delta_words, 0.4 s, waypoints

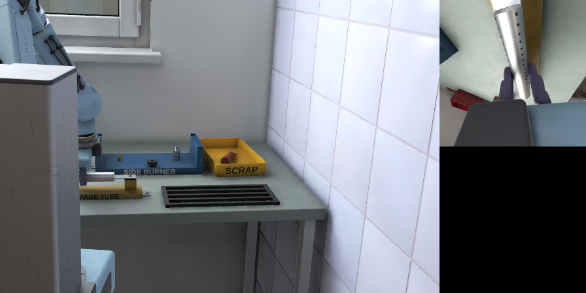R -315 474 1330, -4 98 21, 18 21 -96, 23. Base. Camera 527, 1 28 96, 100 -5 0

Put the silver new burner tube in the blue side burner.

R right 4 up 28 away 4 close 10 B500500500
